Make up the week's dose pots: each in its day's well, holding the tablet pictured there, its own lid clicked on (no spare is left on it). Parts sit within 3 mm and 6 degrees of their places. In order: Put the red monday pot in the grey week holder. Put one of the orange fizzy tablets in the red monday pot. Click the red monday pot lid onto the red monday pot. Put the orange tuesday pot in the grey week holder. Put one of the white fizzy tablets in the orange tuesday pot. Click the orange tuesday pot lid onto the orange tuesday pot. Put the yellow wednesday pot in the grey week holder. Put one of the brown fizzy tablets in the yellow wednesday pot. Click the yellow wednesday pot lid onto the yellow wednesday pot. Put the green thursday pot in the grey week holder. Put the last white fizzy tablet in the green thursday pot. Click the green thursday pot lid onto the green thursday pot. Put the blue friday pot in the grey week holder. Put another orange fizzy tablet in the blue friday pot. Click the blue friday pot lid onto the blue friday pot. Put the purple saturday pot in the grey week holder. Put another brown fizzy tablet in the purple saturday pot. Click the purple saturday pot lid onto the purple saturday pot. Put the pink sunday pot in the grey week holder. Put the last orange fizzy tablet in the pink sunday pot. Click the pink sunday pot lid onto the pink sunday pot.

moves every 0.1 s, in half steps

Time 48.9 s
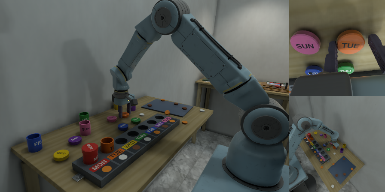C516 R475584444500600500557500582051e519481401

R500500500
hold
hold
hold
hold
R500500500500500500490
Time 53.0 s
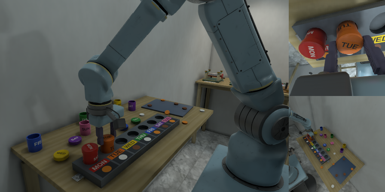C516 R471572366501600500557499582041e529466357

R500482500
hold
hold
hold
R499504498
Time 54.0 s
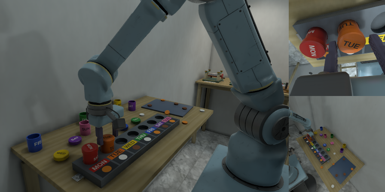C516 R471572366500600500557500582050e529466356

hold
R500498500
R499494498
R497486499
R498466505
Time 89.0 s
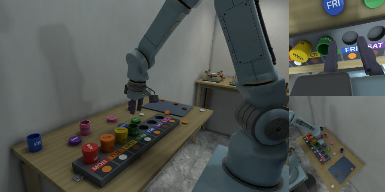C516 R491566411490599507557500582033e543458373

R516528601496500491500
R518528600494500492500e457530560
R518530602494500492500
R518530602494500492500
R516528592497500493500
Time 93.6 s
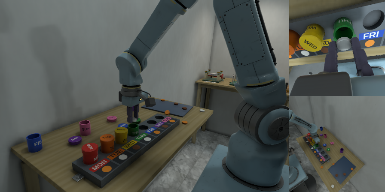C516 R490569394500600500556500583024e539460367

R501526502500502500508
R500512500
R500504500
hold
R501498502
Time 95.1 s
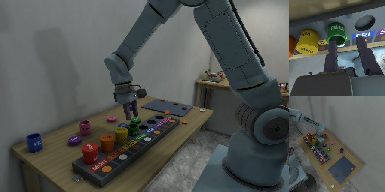C516 R489568400520597486557500582032e530465373

R503508530503500505519
R504518562508500512500
R504526591513500518500
R502528600517500523500
R503524593515500522500e498506534
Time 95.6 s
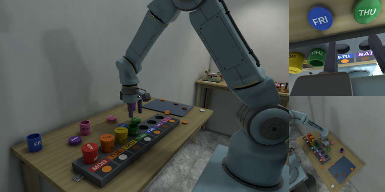C516 R489574420505600496557500582051e529466380

R505518573512500516500
R503510540
hold
hold
hold
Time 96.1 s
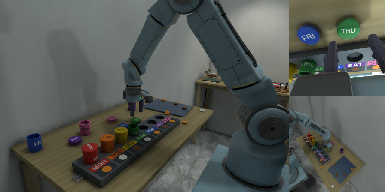C516 R490575427500600500557500582051e528468384

R496520502
R493538503
R493540503
R498532501
R503522501
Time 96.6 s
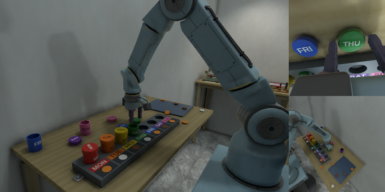C516 R489584428500600500557500582051e524472387

R503512503
R502506504
R501502502
hold
R500500500500500500486
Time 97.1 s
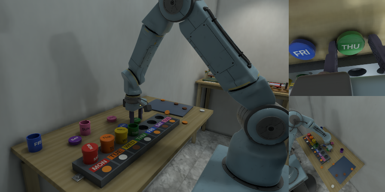C516 R489585429500600500557500582051e523472388

R500500500
hold
hold
hold
hold
R500500500500500500490
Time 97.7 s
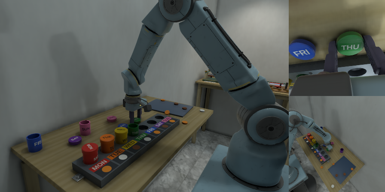C516 R489585429500600500557500582042e523472388

hold
hold
hold
hold
R498476492
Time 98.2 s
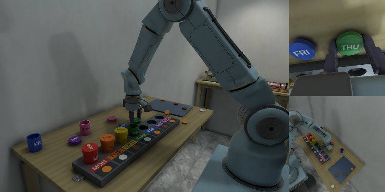C516 R489585428501600500557500582042e523472388

R499454478
R501448453
R499454430
R496454416
R498456415
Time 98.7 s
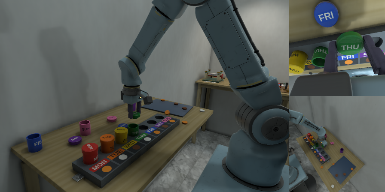C516 R489571412500600500557500582042e532464376

R498460415
R499462417
R499468426
R497480442
R498498468
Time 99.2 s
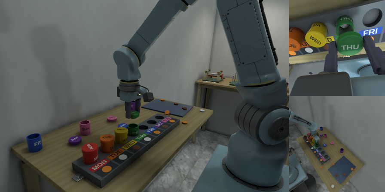C516 R488563393501600500557499582042e542458366

R499510489
hold
hold
R501500502501500502500
hold
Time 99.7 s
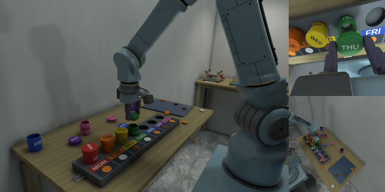C516 R489565392500600500557500582042e542458366

hold
R500520500
R500538500
R500538500
R501528502
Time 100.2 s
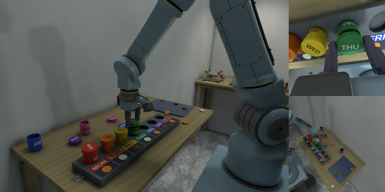C516 R489571393500600500557500582042e538460366

R501528502
R500530500
R499524498e481510498
R499522498e486510498
R499504498e501502502
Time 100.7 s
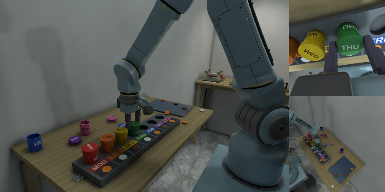C516 R489573393500600501557499582042e535462365

R499486498e514494502
R500482500e513492500
hold
hold
hold
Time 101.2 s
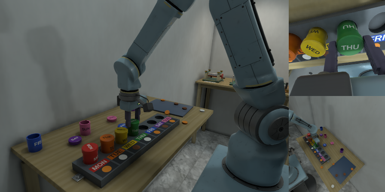C516 R489571393500600500557500582042e537461365

R501504497
R498510496
R498510496
R498508496498500501510
R499504498498500501508
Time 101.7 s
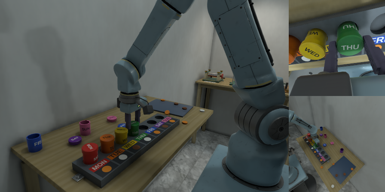C516 R489573392500600500557500582044e536461365

hold
hold
hold
R499494498
R497486497
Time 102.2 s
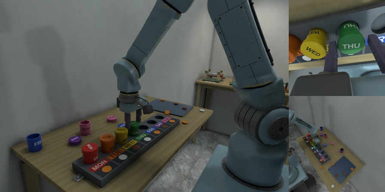C516 R488572392500600500557500582050e536461365

R494466496
R482450495500498500497
R449460486
R412484477
R396502471
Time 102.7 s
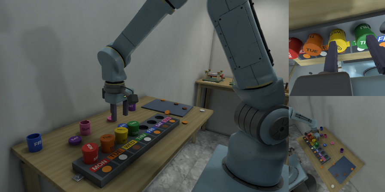C516 R474564388500600500557500582047e535462363

R396506471
R396508471
R394508472
R397508473
R397508473
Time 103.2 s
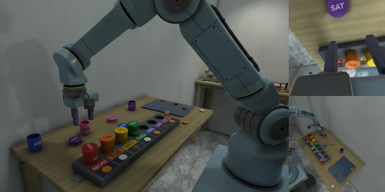C516 R445565381500600500557500582047e516476359

R397508473
R399508472
R404508474
R413508479
R423506481
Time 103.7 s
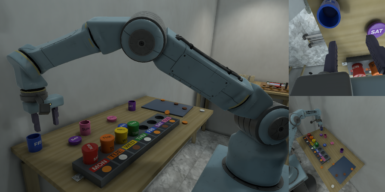C516 R419567374501600500557499582047e499497359

R432506481
R449504486
R475502494
R493498499
hold
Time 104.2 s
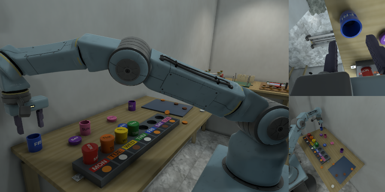C516 R410568371500600500557500582047e491512362

hold
R500518509
R499536516
R497552512
R499552503
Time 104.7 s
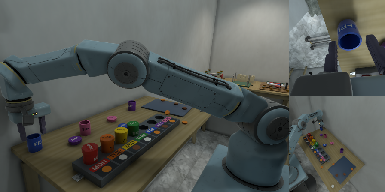C516 R410576374500600500557500582047e490514363

R501538502
R502516504
R502504504
hold
R500500500
R500500500500500500489
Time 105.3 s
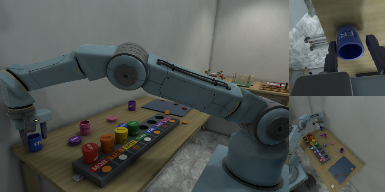C516 R410580374500600500557500582047e490515363

hold
R500500500
hold
R500500500500500500495
hold
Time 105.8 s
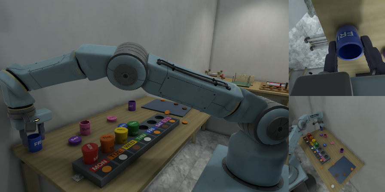C516 R410580374500600500557500582039e490515363

hold
R516478506
R534460511e527440487
R556460520e540420486
R573476528
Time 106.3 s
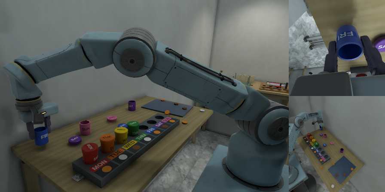C516 R417574377500600500557500582038e495504361

R586478533
R593476534
R601478537
R604476538
R602476539
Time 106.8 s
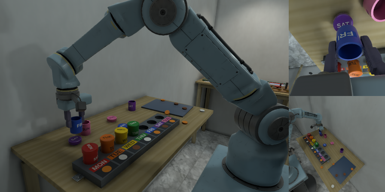C516 R443568386499600500557501582038e512480362

R602476539
R602478539
R602478539
R602480539
R602482539e567458511
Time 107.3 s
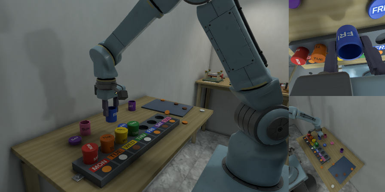C516 R472562396500600500557500582038e532464367

R600490540
R601502537
R588518534
R562536524
R535542515
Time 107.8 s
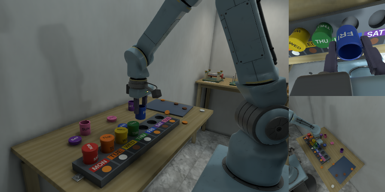C516 R496565405500600500557501582038e544458372

R514534507
R503520501
hold
hold
hold
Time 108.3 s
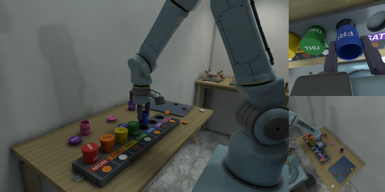C516 R498570406500600500557500582038e541459373

R498512501
R498522501
R498526501
R500524500
R500526500
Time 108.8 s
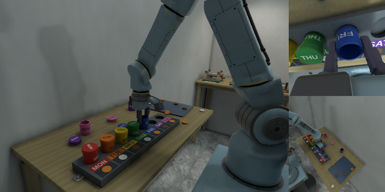C516 R498576406500600500557500582038e537461374

R500526500
R500516500
hold
hold
R500502500500502500510
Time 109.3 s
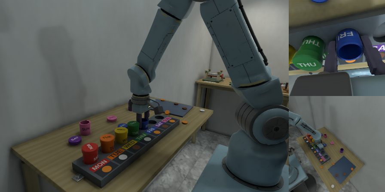C516 R498578406500600500557500582038e535462375

R500502500500502500508
R500502500500500500500
hold
R499496498
R498490496
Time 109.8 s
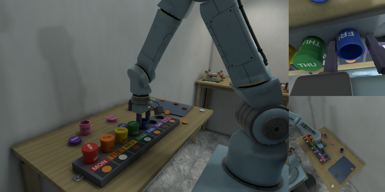C516 R498578406500600500557500582046e535462375

R498474496
R500450500
R507448525500500500486
R519466564
R528488595
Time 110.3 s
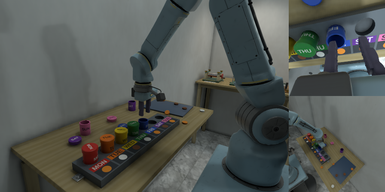C516 R500568415500600500557500582032e542459375

R533500606
R534508608
R532510608e481520555
R532510608
R532510608
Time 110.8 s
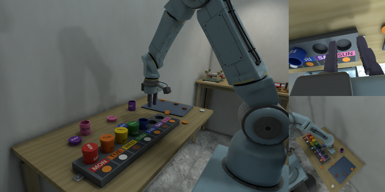C516 R509570444500600500557500582032e539463391

R535510609
R533510606
R533510604
R534510608
R534510608
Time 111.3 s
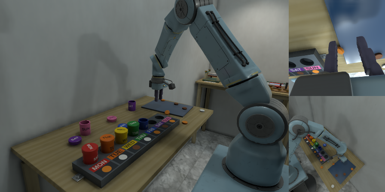C516 R519573474500600500557501582032e538471411

R533508604
R533510606e501546570
R532510608
R529510597
R525508579
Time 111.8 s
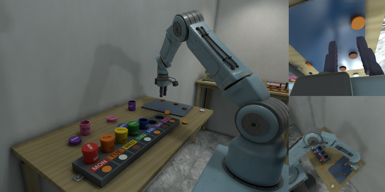C516 R528575502500600500557500582033e539484430

R515504552
R506502522
R502500504
hold
hold
R496516502
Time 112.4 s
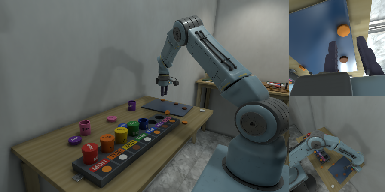C516 R529576507500600500557500582032e541488435

R493534503
R495538503
R498528501
R501518502
R502512504
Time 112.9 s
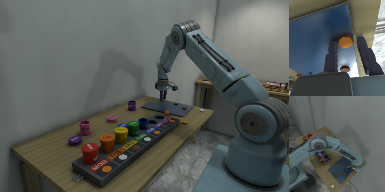C516 R528583507500600500557500582032e539492438

hold
hold
R500500500500500500490
hold
hold
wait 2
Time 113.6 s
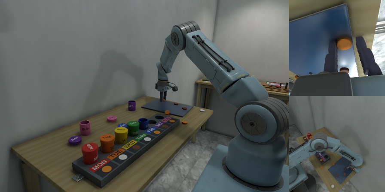C516 R528584508500600500557500582027e540492438

hold
hold
hold
R493486479
R486472456
R480470428
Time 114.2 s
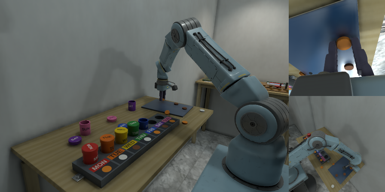C516 R527581503499600500557500582024e539488434

R475478412
R472482401
R472482401e485454425
R471482399
R469482400
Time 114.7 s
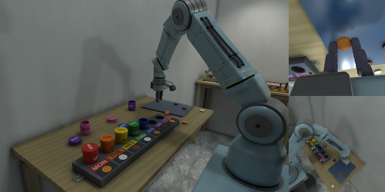C516 R519576476500600500557500582024e536475415

R472482401
R471482399
R471482399
R471482403
R470482402
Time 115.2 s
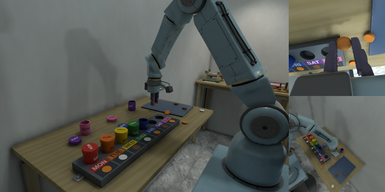C516 R511571449500600500557500582024e538465396

R472482401
R471482399
R471482399
R471484399
R471484403
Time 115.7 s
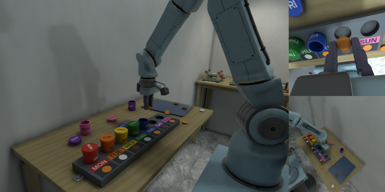C516 R503566421500600500557500582024e544458379

R475486417
R481488436
R490494465
R497498488
hold
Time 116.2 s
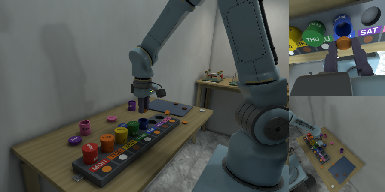C516 R499563407500600500557500582024e547456373

hold
R500524500e477508498
R500548500e461516501
R498544501
R501526502500500500508
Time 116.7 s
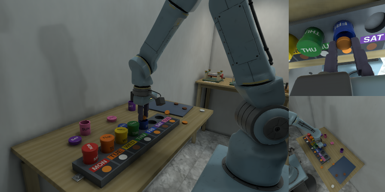C516 R499571407500600500557500582024e541459373

R500512500
R500504500
hold
R500500500
hold
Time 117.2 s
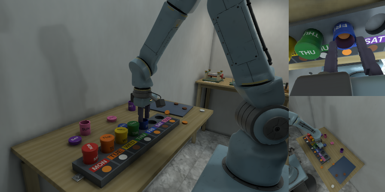C516 R499572407500600500557500582032e540460373

R499498503499500498500
R497492512492500488500
R495484522485500478500
R495480527482500475500
R496480524482500475500
